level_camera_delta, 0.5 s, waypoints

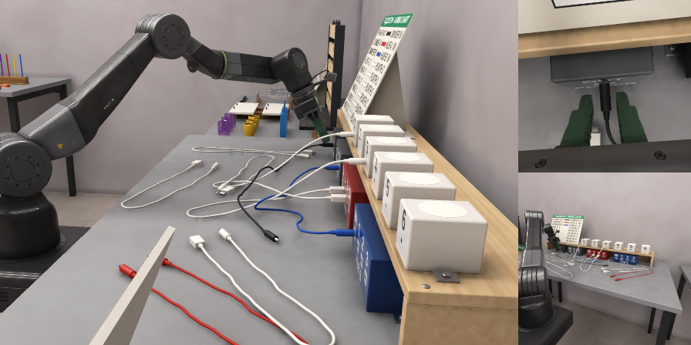R 189 303 1385, 46 89 -4, -9 0 -100, 23. Base. Camera 362, 0 28 96, 100 -1 0

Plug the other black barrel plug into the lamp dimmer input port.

R414447367499527500500 B500500500
